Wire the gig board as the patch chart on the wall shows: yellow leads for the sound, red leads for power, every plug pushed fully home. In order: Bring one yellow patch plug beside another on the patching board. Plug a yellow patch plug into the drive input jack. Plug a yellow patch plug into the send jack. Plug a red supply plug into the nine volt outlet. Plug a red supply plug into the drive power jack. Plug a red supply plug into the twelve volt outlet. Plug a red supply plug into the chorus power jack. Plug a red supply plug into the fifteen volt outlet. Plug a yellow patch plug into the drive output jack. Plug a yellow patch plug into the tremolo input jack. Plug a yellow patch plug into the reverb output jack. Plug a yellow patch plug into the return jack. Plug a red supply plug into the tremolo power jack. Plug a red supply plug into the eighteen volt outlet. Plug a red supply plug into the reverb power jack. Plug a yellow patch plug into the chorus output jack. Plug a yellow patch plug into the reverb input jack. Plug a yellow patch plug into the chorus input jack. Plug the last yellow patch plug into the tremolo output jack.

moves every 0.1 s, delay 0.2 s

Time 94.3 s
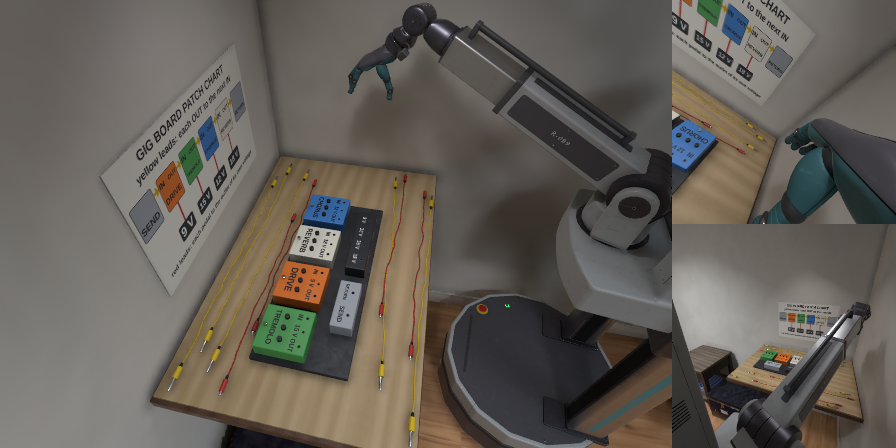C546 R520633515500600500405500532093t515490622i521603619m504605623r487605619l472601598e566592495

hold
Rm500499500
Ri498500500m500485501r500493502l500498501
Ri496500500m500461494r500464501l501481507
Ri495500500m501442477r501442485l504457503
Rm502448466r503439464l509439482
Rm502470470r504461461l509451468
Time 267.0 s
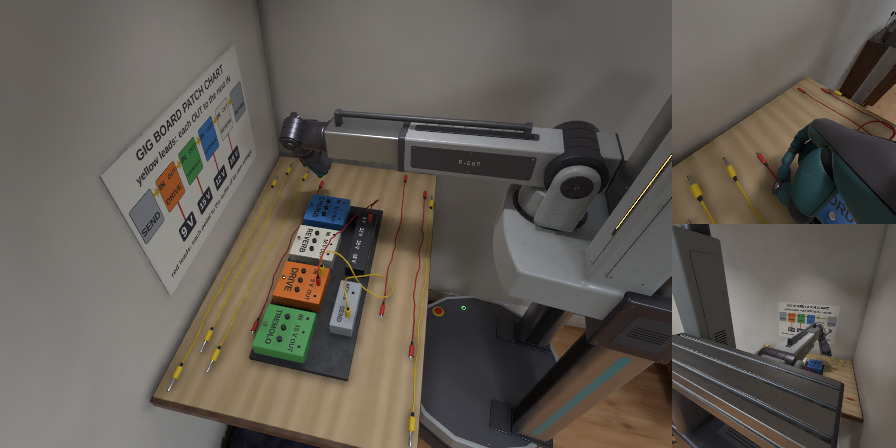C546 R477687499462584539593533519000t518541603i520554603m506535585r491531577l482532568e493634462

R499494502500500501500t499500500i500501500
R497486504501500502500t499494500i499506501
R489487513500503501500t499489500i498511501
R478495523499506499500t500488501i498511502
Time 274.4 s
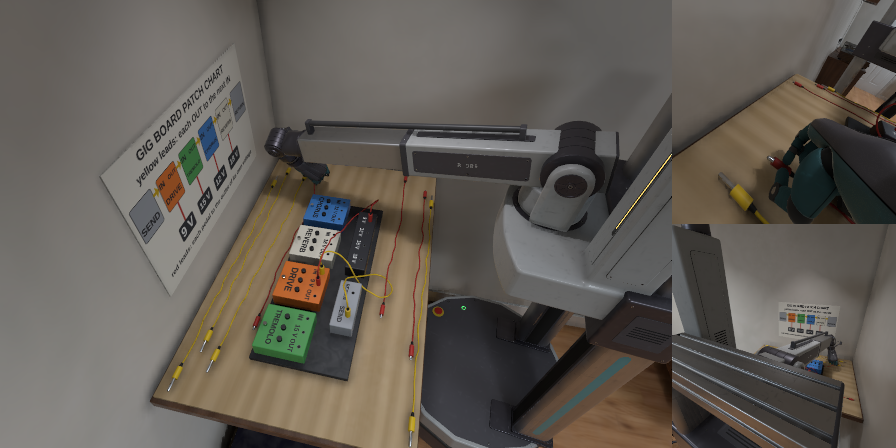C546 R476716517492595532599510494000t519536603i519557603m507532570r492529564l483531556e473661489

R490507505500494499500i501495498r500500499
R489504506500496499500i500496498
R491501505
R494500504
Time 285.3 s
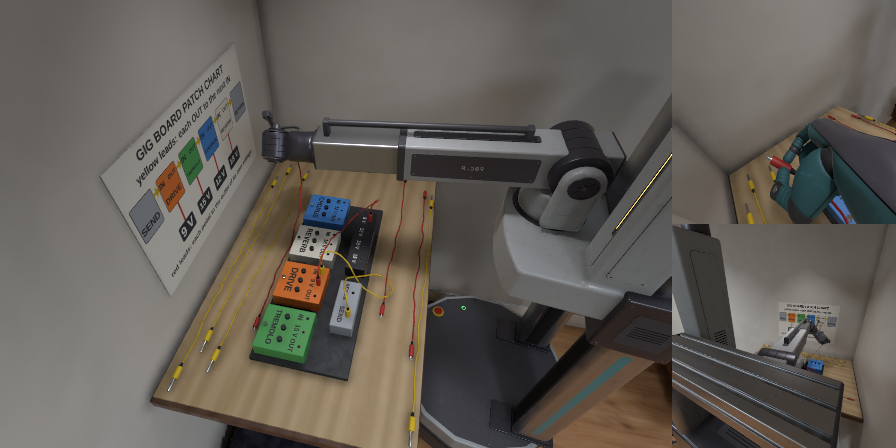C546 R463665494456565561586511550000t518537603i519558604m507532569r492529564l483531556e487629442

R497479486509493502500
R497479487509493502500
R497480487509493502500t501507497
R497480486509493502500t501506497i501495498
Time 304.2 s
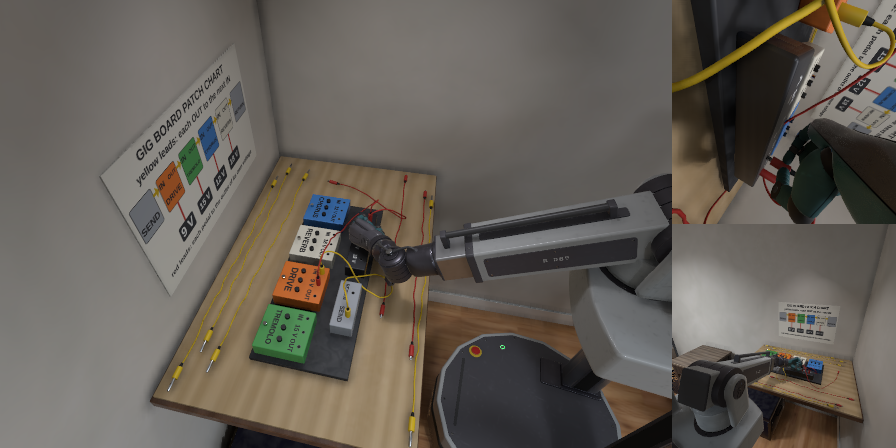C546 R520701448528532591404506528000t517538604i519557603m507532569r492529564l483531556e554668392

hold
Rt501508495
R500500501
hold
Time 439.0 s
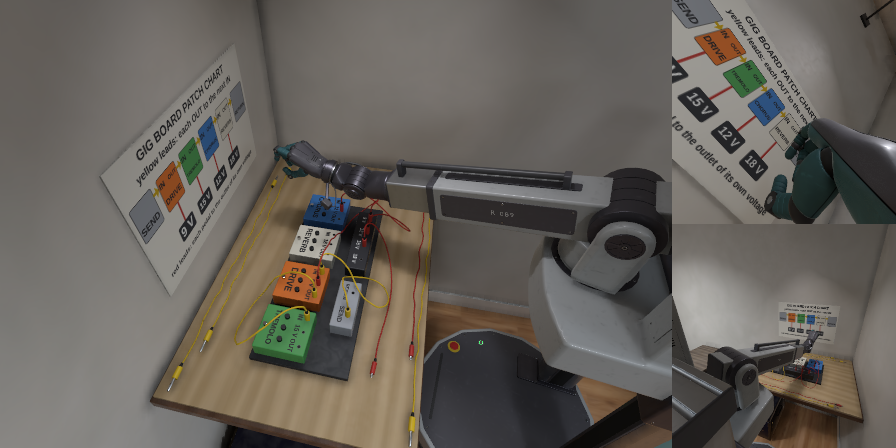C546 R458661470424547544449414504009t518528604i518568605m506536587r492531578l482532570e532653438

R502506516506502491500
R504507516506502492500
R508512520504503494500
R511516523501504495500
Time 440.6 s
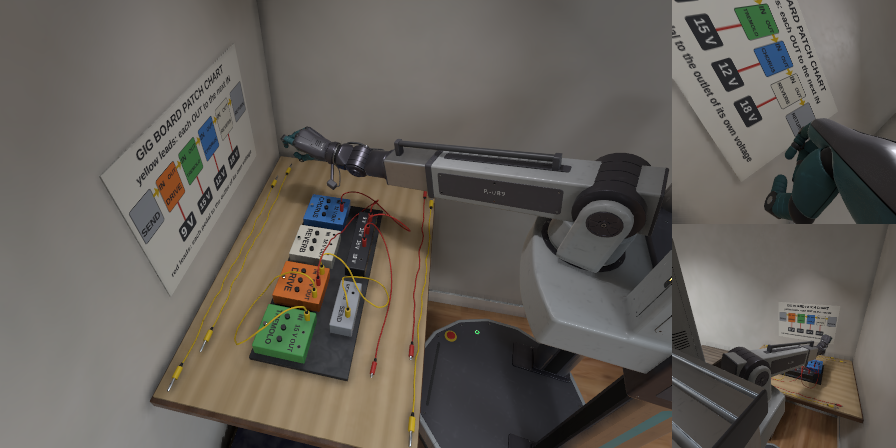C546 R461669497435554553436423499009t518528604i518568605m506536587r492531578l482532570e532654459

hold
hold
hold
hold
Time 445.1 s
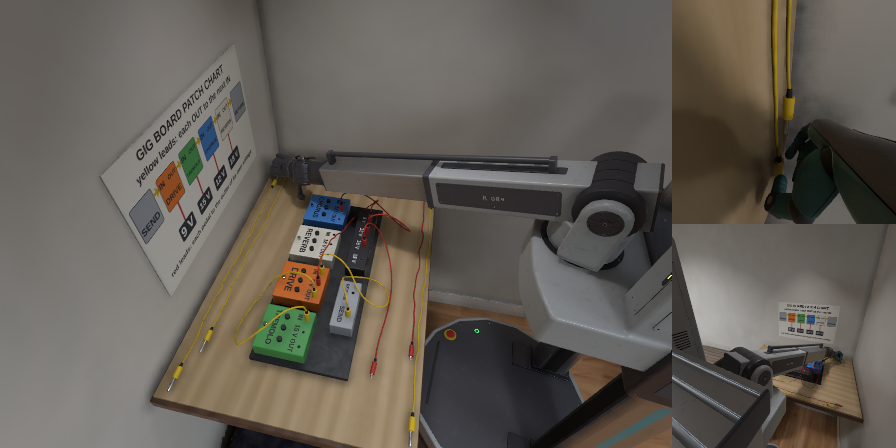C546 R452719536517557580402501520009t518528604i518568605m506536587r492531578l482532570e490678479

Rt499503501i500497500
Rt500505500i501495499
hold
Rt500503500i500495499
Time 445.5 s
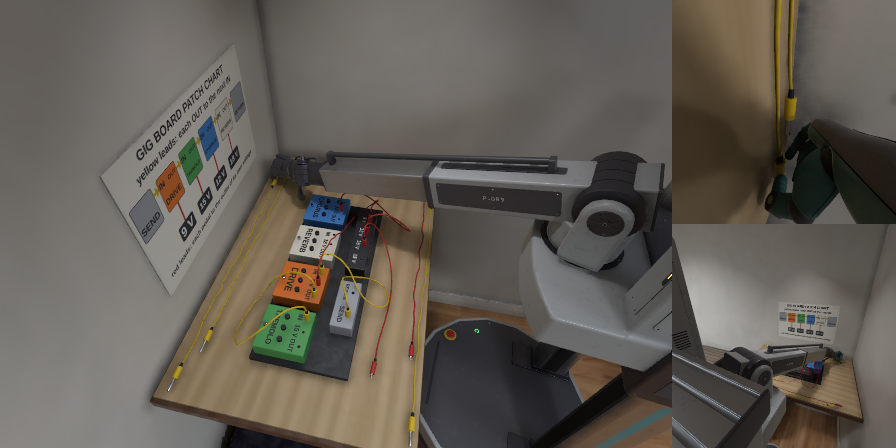C546 R452720536517557580402501520006t517530604i518566605m506536587r492531578l482532570e490678479

Ri500496499
Rt500501500i500496499
Rt500502500i501496500
Rt500503500i500496500
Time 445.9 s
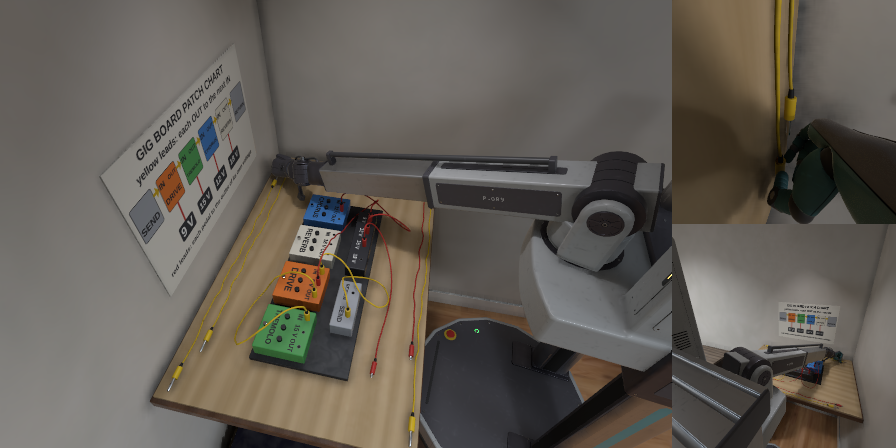C546 R452720536517557580402501520000t517533604i519560604m506536587r492531578l482532570e490678479

Rt500504500i501496499
Rt500504500i500501500
Rt501502498i501497498m500500499
R500502501t501506496i501493496m500498496r500499496l501499497
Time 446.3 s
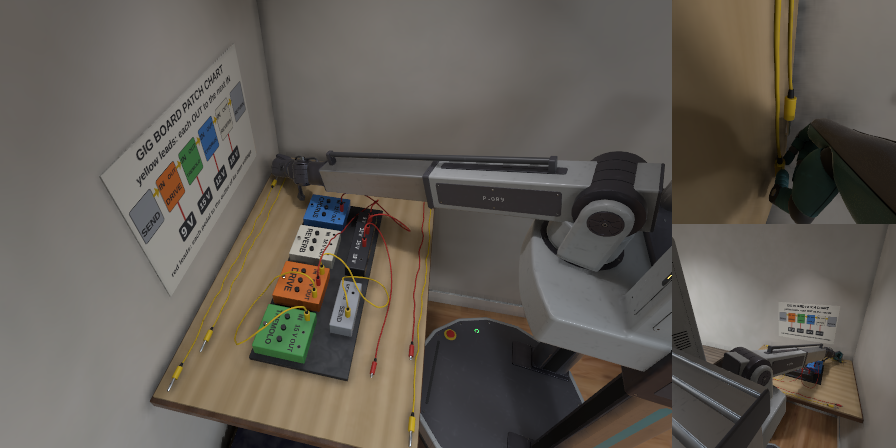C546 R452719536517557580402501520000t517536605i519558604m506536587r492531578l482532570e490678479

Rt501509493i502489493
Rt501510494i502490494m500498496r500499496l502499496
R499502500t501511493m500498496r500499496l502500496
Rm500498496r500499496l502500496
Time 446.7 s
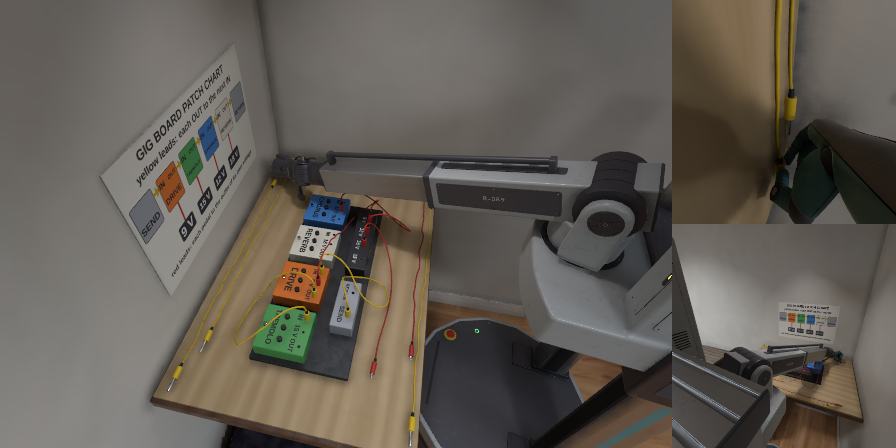C546 R452720536517557580402501520000t517536604i519557603m506534583r492530575l483531567e490679479

Rm500499496r500499496l501499496
Rm500499496r500499496l500499496
R500503501i502489493m500499496r500499496l500499496
Rm500499496r500499496
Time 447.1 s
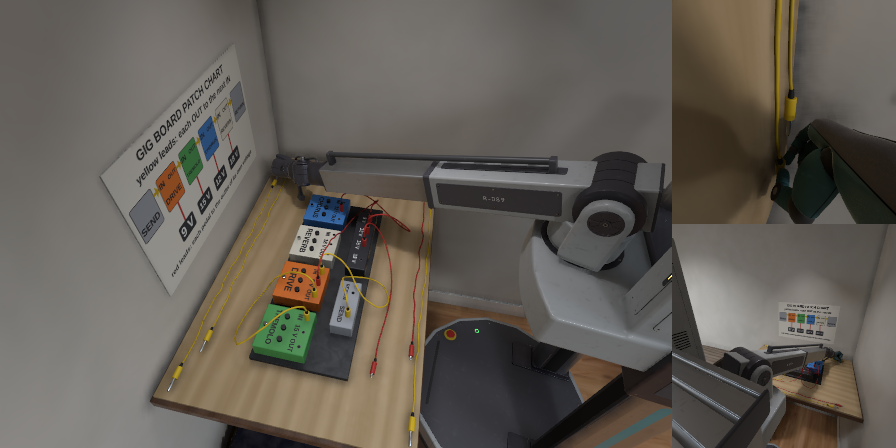C546 R452720536517557580402501520000t517536604i519557603m507533578r492529571l484530562e490679479

Rm500499496r500499496l501500498
hold
Rt502510493m500500497r500500497l500501499
R500503500500500500500t501505497i499493496m500500499r500500499
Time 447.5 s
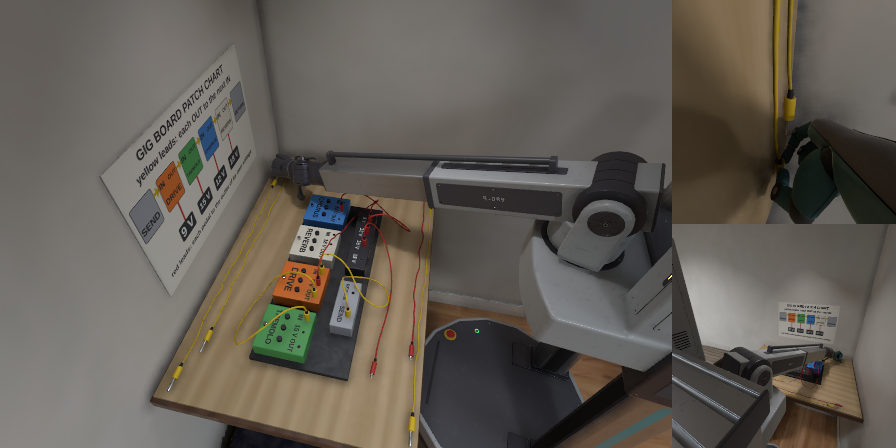C546 R452719536517557580402500520000t517537604i522557604m507532574r492528567l484530558e490678479

Rt499500500i499500500m500500501r500500501l500500501
Rt500499500i500501500m500500502
hold
Rt501498500i501501500
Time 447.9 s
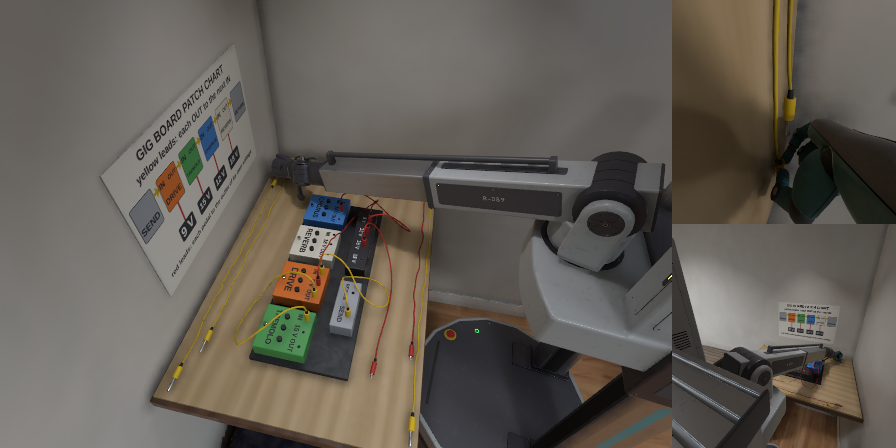C546 R452720536517558580402500520000t516536605i521558604m507532574r492528567l483530558e490679479

Ri501501500
R500502501t502505497i498496498m500504512r499503509l499502511
R500503501t501511495i498491496m500503508r499502505l499501508
R500503500t502514492i500488493m500501501r499501499l500501503
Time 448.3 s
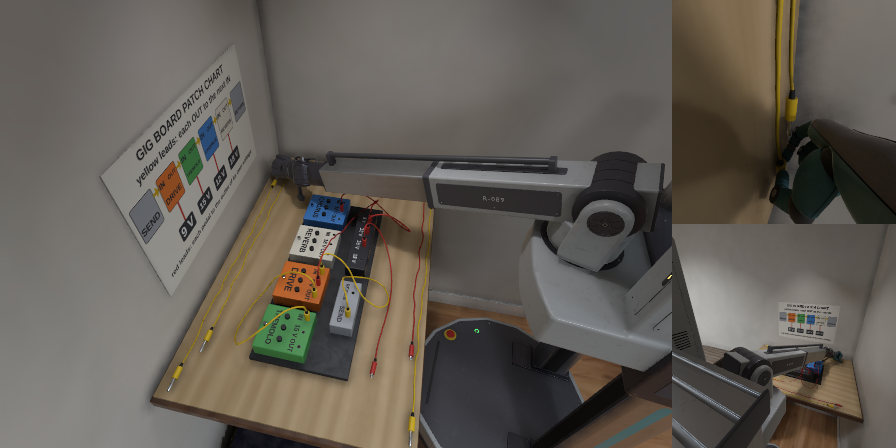C546 R452720536517557580402500520000t517535604i522559604m507532577r492528570l483530560e490679479

R500503500t502513493r500499496l501500496
R500503501r500499496
R500504501m500499496r500499496l501500496
Rm500499496r500499496l501500496
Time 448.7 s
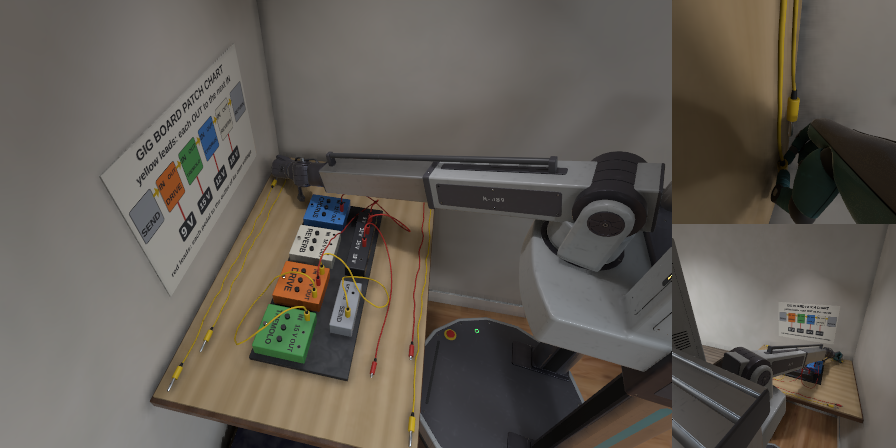C546 R452720536517557580402500520000t516536604i519558603m507533578r492529571l483531562e490679479

R500505501
Rm500499496r500500496
hold
hold
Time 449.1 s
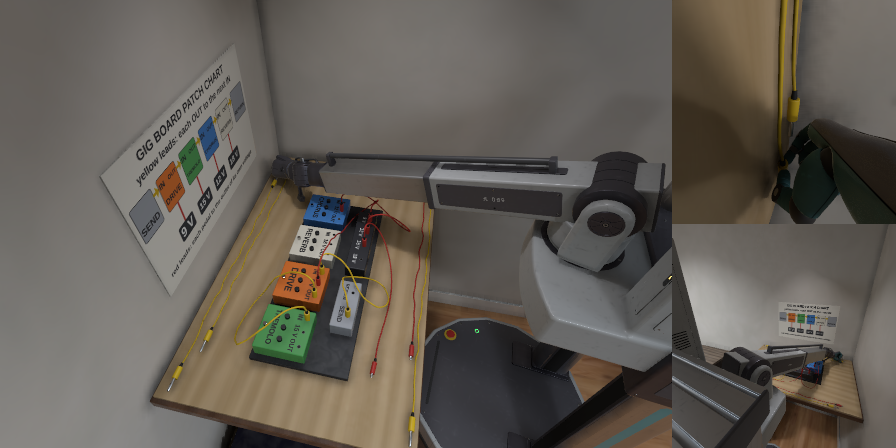C546 R452721536516557580402500520000t515536604i519558603m507532573r492528566l483531558e490680479

Rm500500497r500500497l500500499
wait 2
R500499501
R501491500
R503481497499500501500
R505471492497500501500
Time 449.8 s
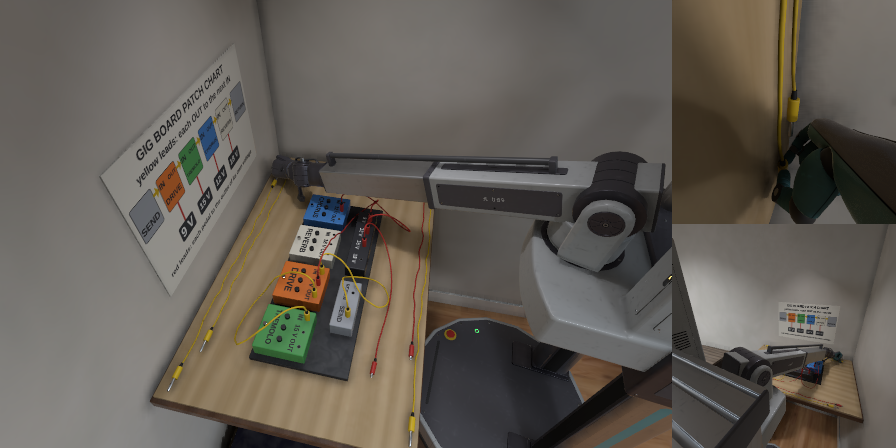C546 R452720536517558580402500520000t516536605i519558603m507532570r492528564l483531556e490678479

R509463483493500501500t501513492r500501498
R511458475488500502500
R512457469485500503500
R511458466483500504500
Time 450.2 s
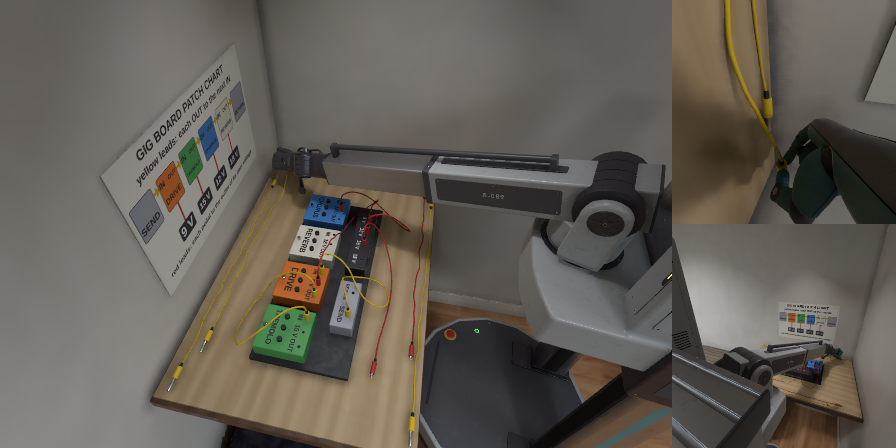C546 R454707530516563576402500520000t516536605i519558603m507532570r492528564l483531556e495662475

R510461463482500504500
R509464461481501504500
R507468461481501504500
R507472460481501504500
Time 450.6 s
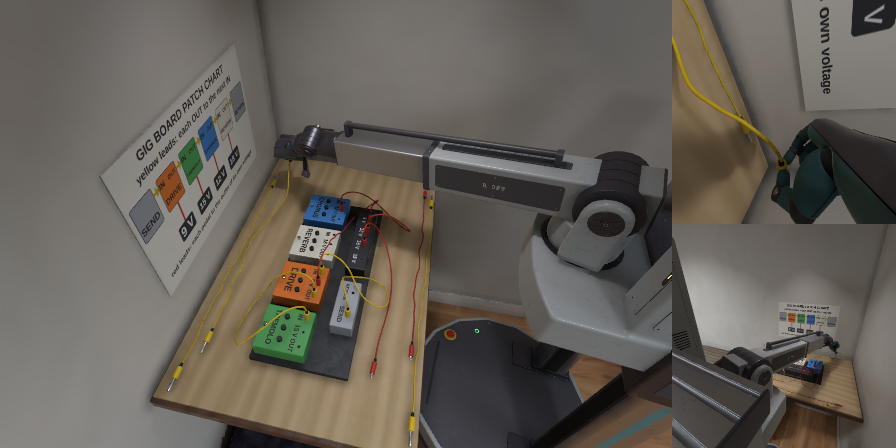C546 R459691515512580559402499520000t516536605i519558603m507532570r492529563l483531556e502642469

R506476460480501504500
R505480459480501504500
R504483459480501504500
R504485458480502504500
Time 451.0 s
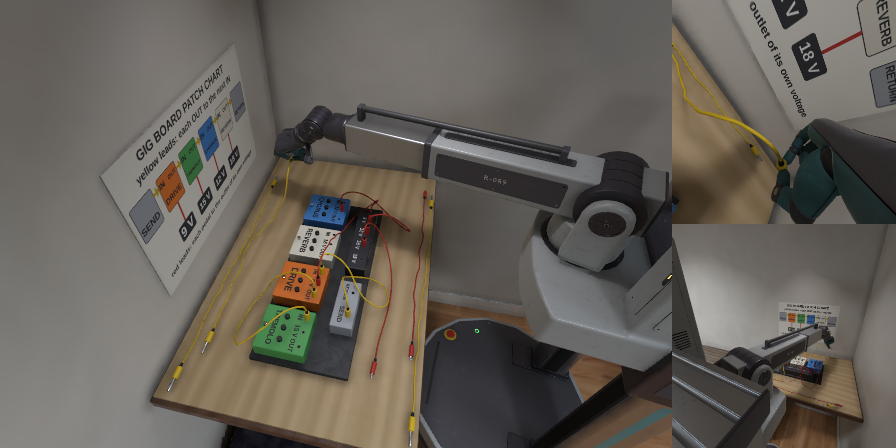C546 R462680497507593535402499522000t516536605i519558603m507532570r492529563l483531556e508628463

R504488458480502504500
R504490458480501505500t501513491i502490494
R505493458480501505500
R506497457480501505500
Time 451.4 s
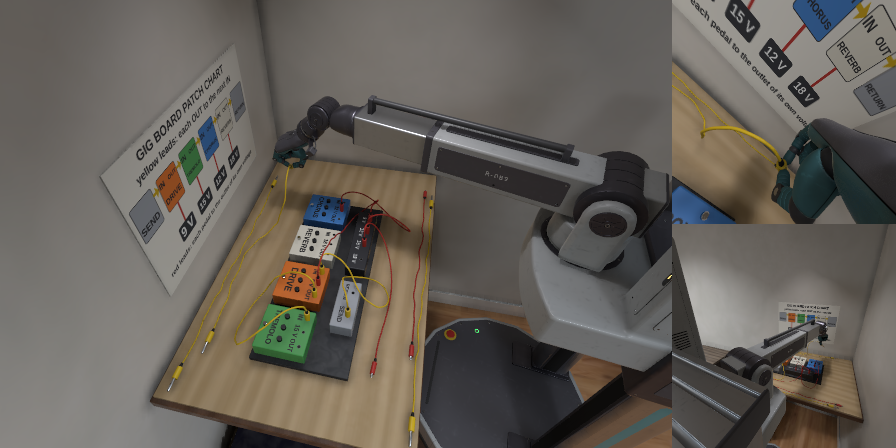C546 R464674478502600508403500524000t516536605i519558603m507532570r492529563l483531556e513622458

R508502456480501505500
R510507454480501504500
R513511454481501504500
R516514454481501505500
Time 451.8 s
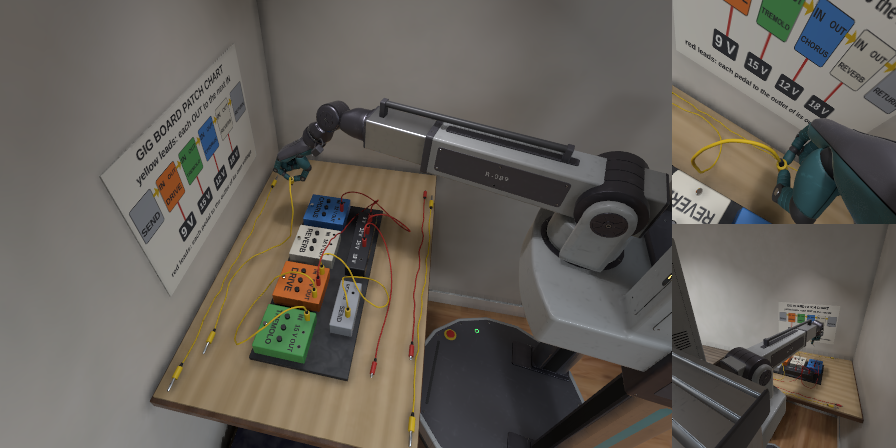C546 R467673459494598481403499525000t515537605i519558603m507532570r492529563l483531556e520624452

R521518455481501504500
R525520459481501501500
R529523465483501498500
R530526471485500495500
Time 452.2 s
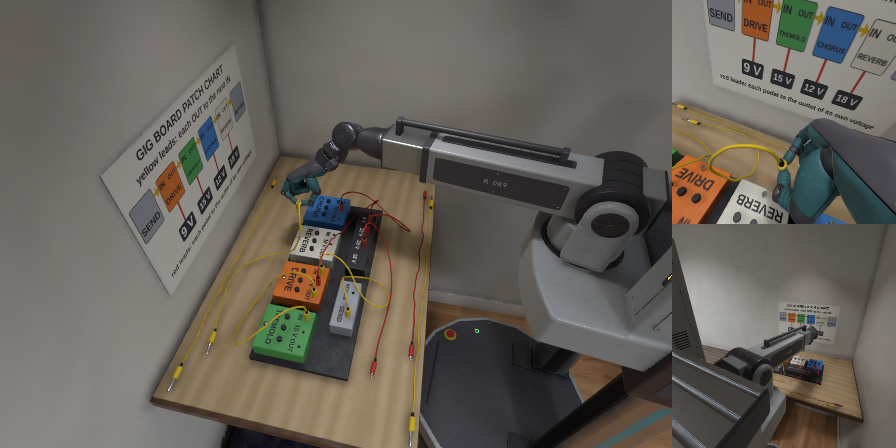C546 R474679438488589456404501527000t515537605i519558603m507532570r492529563l483531556e531634444

R525528481490500496500
R516527492
R509523498499500499500
R504517500
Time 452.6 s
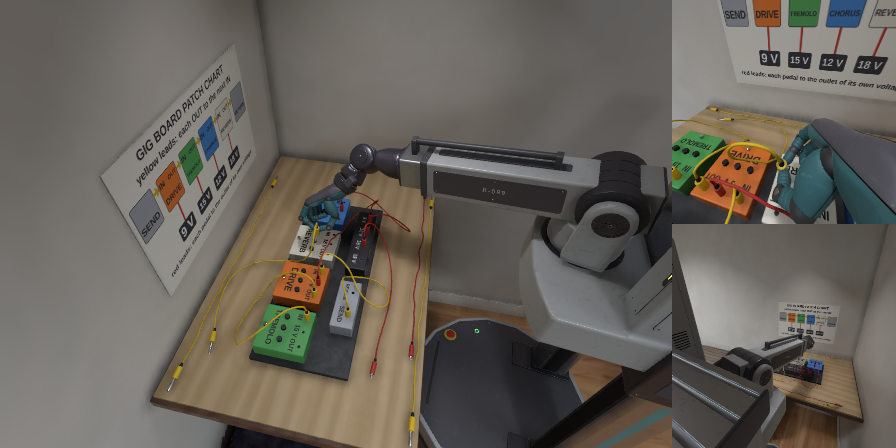C546 R486689427491581442404509527000t515537605i519558603m507532570r492529563l483531556e539644440

R502509500
R500503501
hold
hold
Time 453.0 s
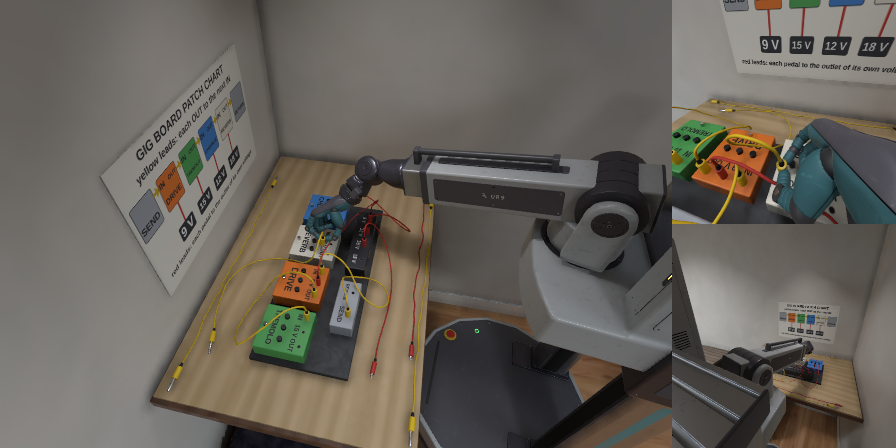C546 R488695427492581441404510527000t515537605i519558603m507532570r492529563l483531556e540647440

hold
hold
hold
hold
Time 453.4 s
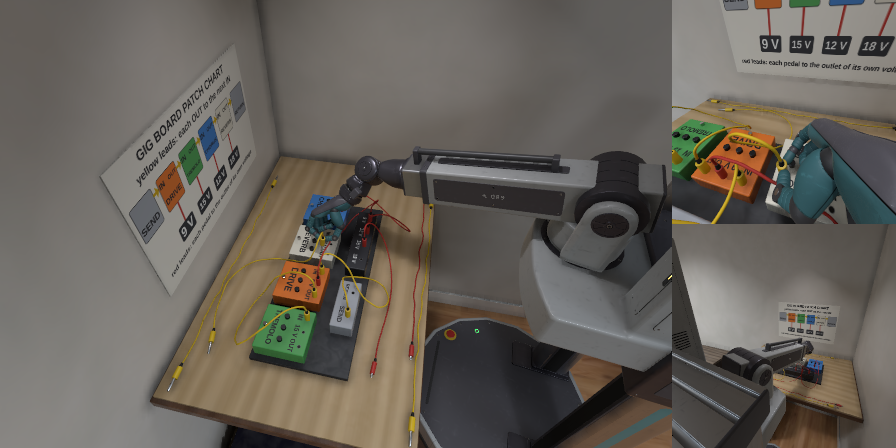C546 R488695427492581441404510527000t515537605i519558603m507532570r492529563l483531556e540647440

hold
R506502500497500494500t500513491
R511503499495500489500
R508502500496500491500
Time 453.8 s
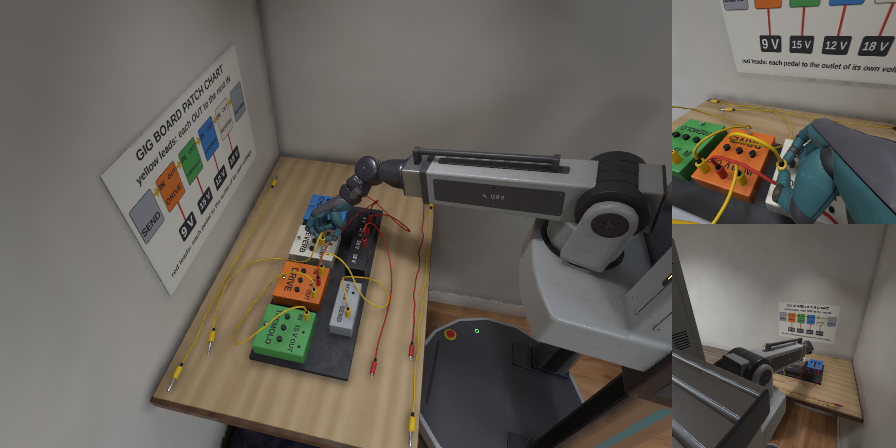C546 R488695427493580441404511527000t515537605i519558603m507532570r492529563l483531556e540647441

Rt505513492i502489493
R500500501500500499500t505511493i502490494
Rt504508496i500494497
Rt502507496i498496498
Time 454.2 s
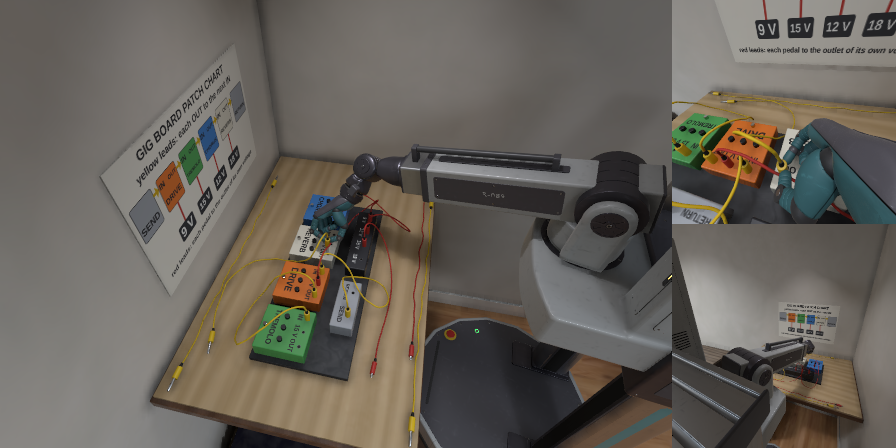C546 R491696426501578437406522526000t515537605i521558603m507532570r492529563l483531556e539646441

Rt502507496
Ri501495498
Ri501495497
hold
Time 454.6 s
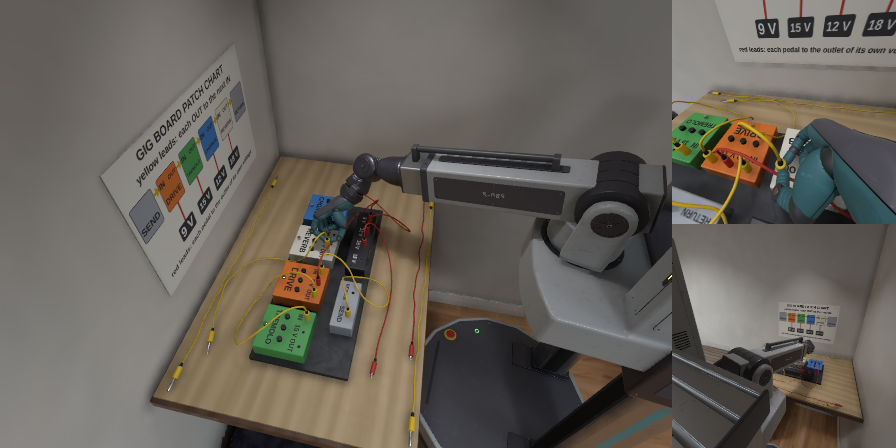C546 R491696426501578438406522526000t516536605i519558603m507532570r492529563l483531556e539646441

hold
Rt501508495i501494497
hold
R499500501499500501500
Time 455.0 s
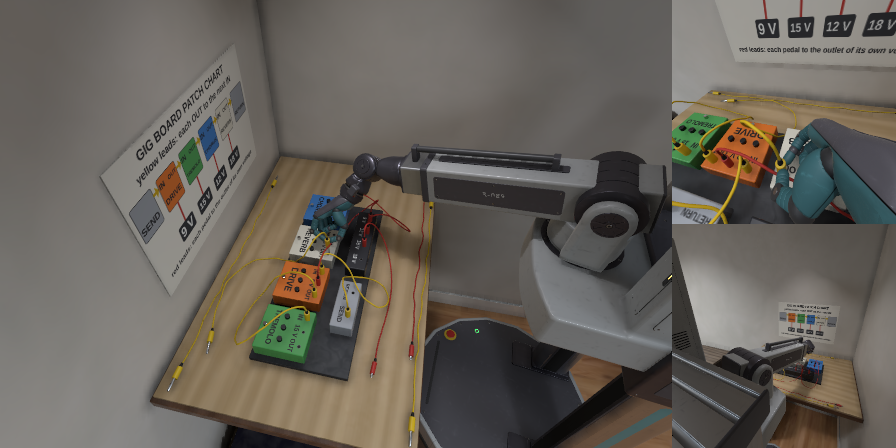C546 R491696426501578438406522526000t517536605i519557603m507532570r492529563l483531556e539646441

R499501501498500501500
R499503501498501501500t501509495
R500504501t502509494
R500504501t502510494i502493496
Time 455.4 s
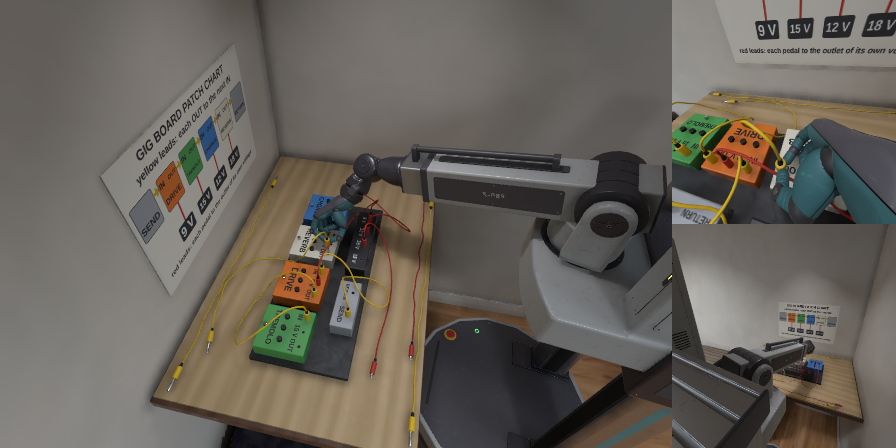C546 R491696427500577436406521526000t517536605i519557603m507532570r492529563l483531556e539647442

R499505501
R499506501
R500505501i500492496
R500504500
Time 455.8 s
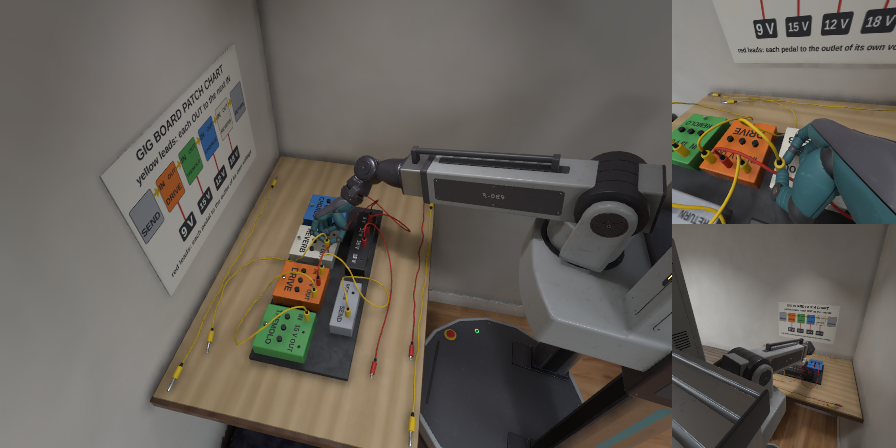C546 R491698427499577436406521527000t517536605i521557603m507532570r492529563l483531556e539649442

Rt501507496i500495498
hold
hold
R499501501t501510494i501493496l501500501
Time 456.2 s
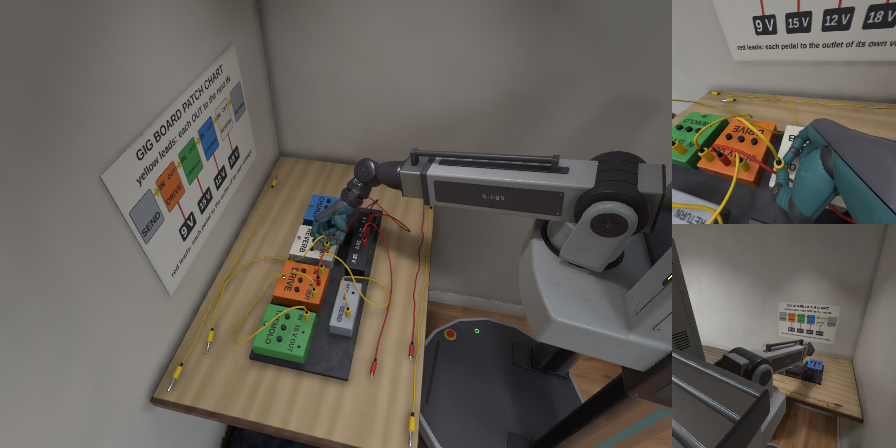C546 R491699427499577436406521527000t517536605i519557603m507532570r492529563l483531556e539650442

R499502501t501511493i501492495
R500504501
R500505501t502512493i502491495
R499507500t502514491i502490493
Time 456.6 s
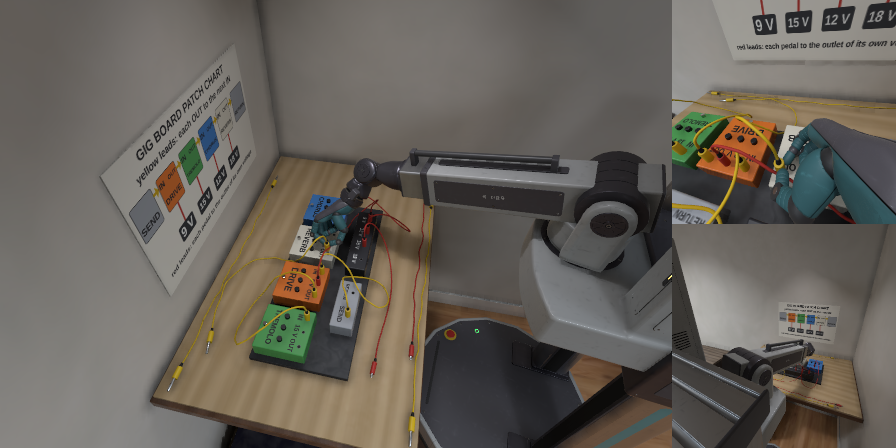C546 R491699427499577436406521527000t517537605i519557603m507532570r492529564l483531556e539650442

R499508500t502516490i503488493
R500509500t502518488i502487491
R500509500t502520486i501486490
R499509500t503522484i504485489
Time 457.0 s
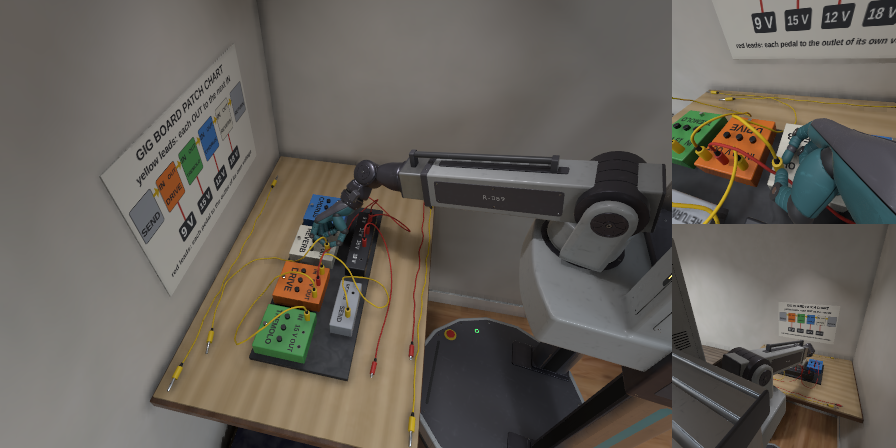C546 R491701427499577436406521527000t518536606i520556602m507532570r492529564l483531556e539652442

R499509499
R499509499i503485490
R499510500500499500500i503486491
R499511500
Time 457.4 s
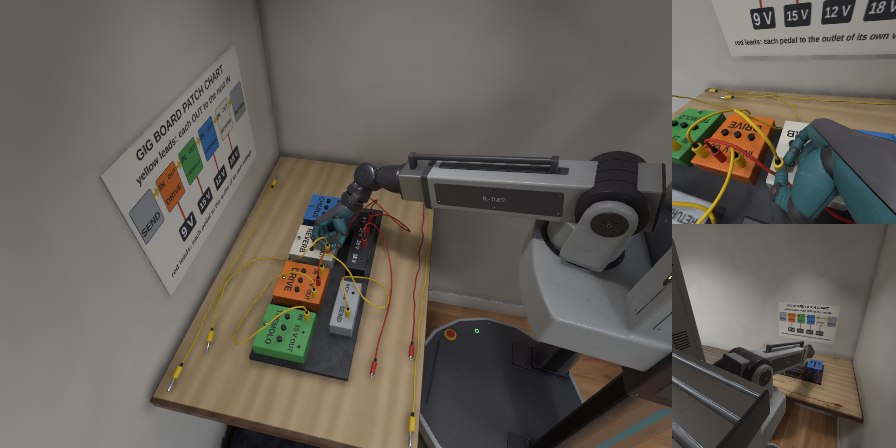C546 R491703427499577436406521527000t518536606i520555601m507532570r492529564l483531556e539654443

R500511499
R500510499
hold
hold
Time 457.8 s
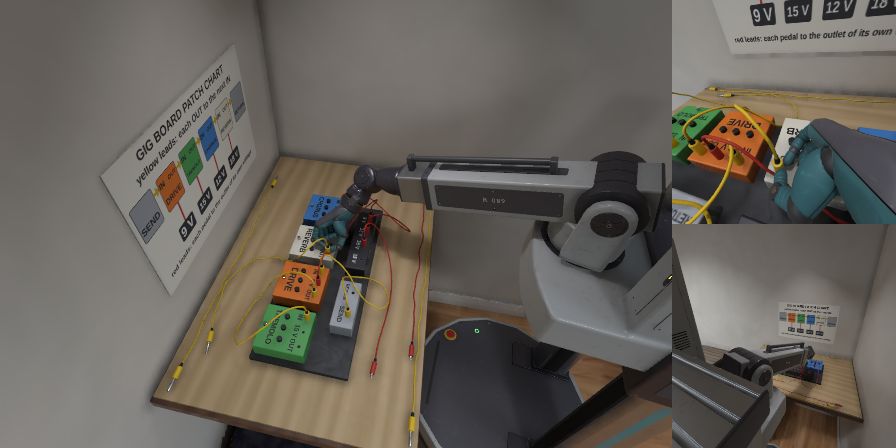C546 R491706427499576436406521526000t519536606i520555600m507532570r492529564l483531556e539656443

R499502499
R499498499
R500498499
hold
